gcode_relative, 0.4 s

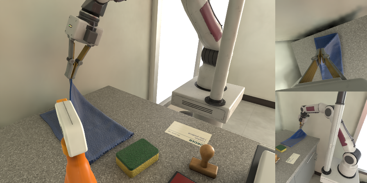R 298 652 1064, 22 35 -91, -6 -93 -37, 2. Camera -245 955 1269, 57 -70 -42, -77 -64 1

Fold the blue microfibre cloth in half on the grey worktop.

G91 G1 X32.6 Y46.5 Z-44.5 A2.8 B3.4 C-5.3 S3.9
